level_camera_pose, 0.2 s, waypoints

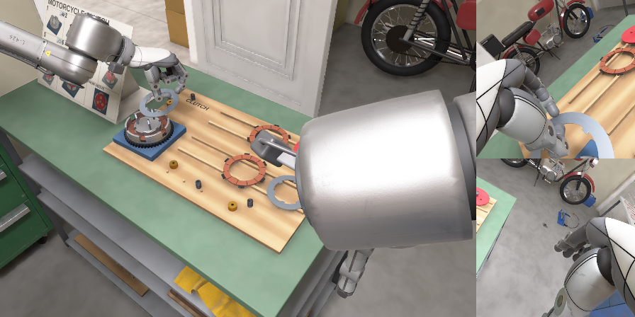R 144 355 219, 0 100 0, 76 0 65, 104, tips 9 -10 133, 25 112 135, 7 113 135, -11 113 131. L -169 534 760, 19 98 2, -81 17 -56, 2, tips 17 -37 122, 19 -63 123, 7 -47 74, -11 -45 66. Camera 659, -1 71 71, 100 2 0
R536589305500600500576500565104t500500500i500500500m500500500r500500500 L458634440519598502419517444002t500500500i500500500m500500500r500500500

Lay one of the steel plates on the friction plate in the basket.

L451633438521598501416518449000t500496499i500503500m500500499r500500501
